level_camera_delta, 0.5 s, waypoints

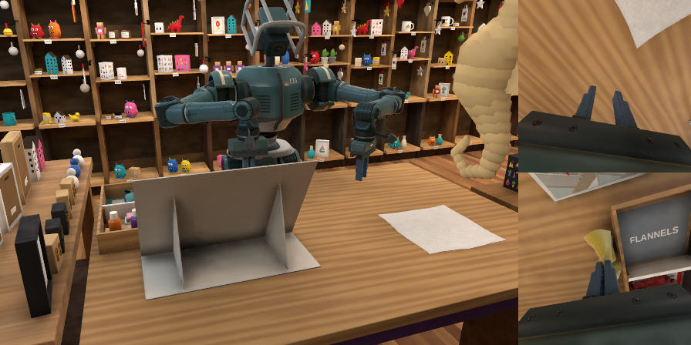R -35 426 1171, 0 100 0, -95 0 -30, 3. L 332 459 1279, -1 100 0, -55 0 -84, 31. Base. Camera 560, 0 33 94, 100 1 0

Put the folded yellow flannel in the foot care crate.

R363560457500500499497
